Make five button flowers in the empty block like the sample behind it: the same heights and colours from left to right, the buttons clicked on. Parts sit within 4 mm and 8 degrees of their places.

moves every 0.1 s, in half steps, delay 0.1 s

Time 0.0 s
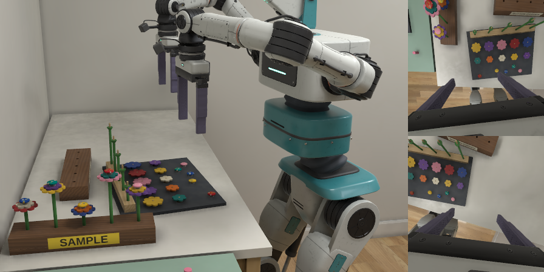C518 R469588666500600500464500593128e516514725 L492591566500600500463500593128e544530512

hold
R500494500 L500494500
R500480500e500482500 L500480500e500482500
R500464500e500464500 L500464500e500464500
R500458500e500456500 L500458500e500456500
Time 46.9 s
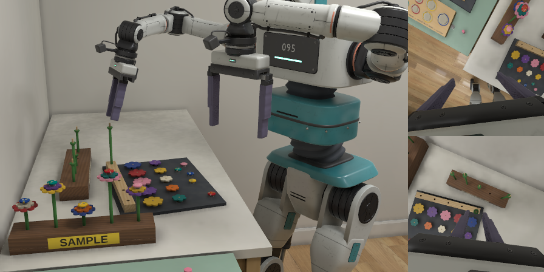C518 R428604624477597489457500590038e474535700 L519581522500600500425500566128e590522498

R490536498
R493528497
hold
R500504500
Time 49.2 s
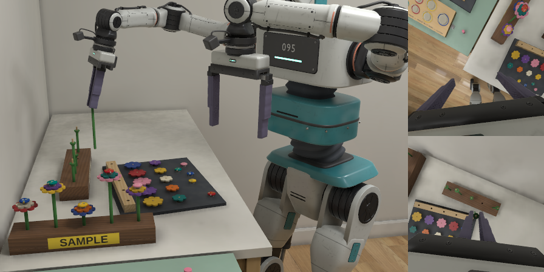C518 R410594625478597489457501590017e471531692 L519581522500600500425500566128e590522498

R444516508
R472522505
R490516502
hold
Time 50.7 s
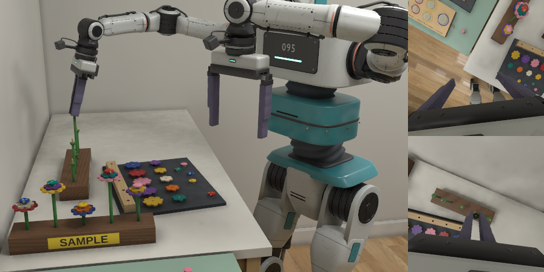C518 R398602627477597489457500590017e468534686 L519581522500600500425500566128e590522498

hold
hold
R500506500
R502514501
R501522503
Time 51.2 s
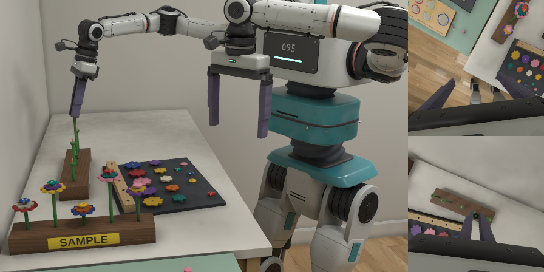C518 R398603627477597489457500590017e468534686 L519581522500600500425500566128e590522498

R499526502
R500530500
R501530498
R500518500
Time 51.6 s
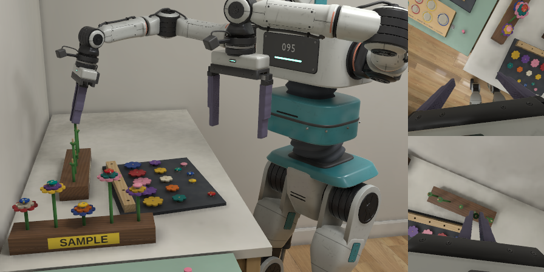C518 R398608627477597489457500590017e467536687 L519581522500600500425500566128e590522498

R500506500
hold
hold
R500500500500500500515
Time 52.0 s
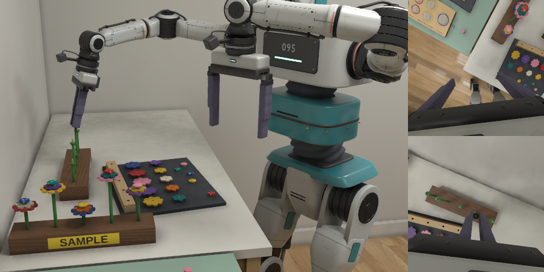C518 R398611627477597489457500590017e467537687 L519581522500600500425500566128e590522498

hold
hold
hold
R500490500
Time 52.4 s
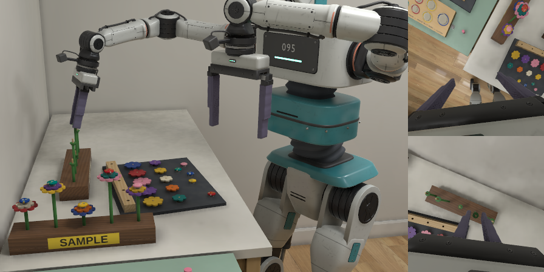C518 R398611627477597489457500590032e467537687 L519581522500600500425500566128e590522498

R500474500e503484499
R504452500500498500500
R513432501500494500500
R534448502501486498506
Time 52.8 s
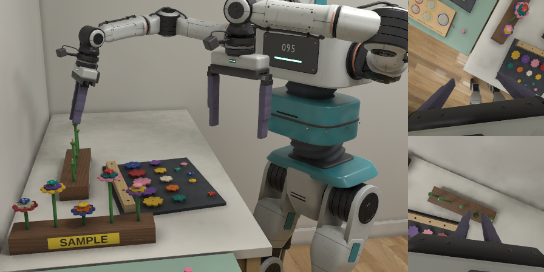C518 R398605627477597489456500590032e468534687 L519581522500600500425500566128e590522498

R560488503501474498500
R574524505503464499510
R576540506503462499500
R574544505501462498515
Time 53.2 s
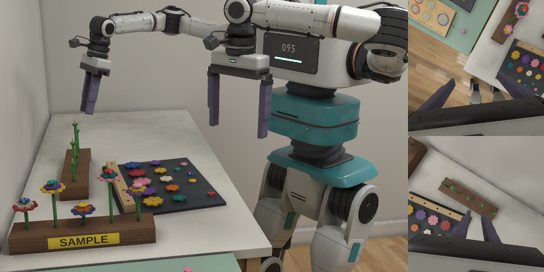C518 R410601628479597486441499581032e472535696 L519581522500600500425500566128e590522498

R569546503501462498500
R563546502502462496505
R558546502502464496500
R555546501501464498504
